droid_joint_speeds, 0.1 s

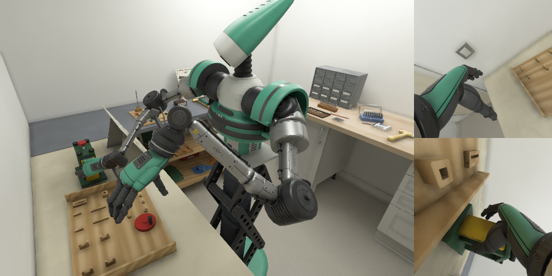R joints 54 47 -88 78 -1 -72 43, 546 -426 931, 2 -85 -53, 100 4 -1, 76, tips 15 1 124, 24 92 126, 6 92 125, -10 42 59, -22 40 54. L joints 52 45 -27 114 47 -101 36, 495 226 1234, 0 0 -100, -100 0 0, 96, tips 15 12 123, 21 -106 124, 4 -106 125, -13 -107 122, -28 -104 102. Torso joints 417. Base. Camera 601 651 1631, -49 -72 -48, -83 56 2

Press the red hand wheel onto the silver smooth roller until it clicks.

[0.00, 0.00, 0.01, 0.05, 0.00, -0.05, -0.01, 0.24, -0.002, 0.010, 0.000, 0.000, 0.000, 0.000, 0.000, 0.000, 0.000, 0.000, -0.005, 0.021, 0.000, 0.000, 0.000, 0.00, 0.00, 0.00, 0.00, 0.00, 0.00, 0.00, 0.00, 0.000, 0.000, 0.000, 0.000, 0.000, 0.000, 0.000, 0.000, 0.000, 0.000, 0.000, 0.000, 0.000, 0.000, 0.000, 0.000, 0.000, 0.000, 0.00]
